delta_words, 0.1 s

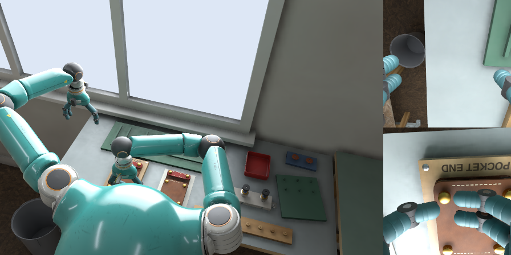R -170 1115 758, 0 100 -1, -97 0 23, 13, tips 0 -16 130, 12 14 131, -12 14 130. L -381 1028 1037, -1 100 1, 97 1 -24, 106, tips 0 62 145, 12 -61 147, -12 -61 147. Base. Camera 1158, 5 71 70, 100 -7 0

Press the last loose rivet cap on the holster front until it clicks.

R left 5 near 1 tipaway 0 open 1t500500500i500500500m500500500 L open 1t500500500i500500500m500500500 B500500500
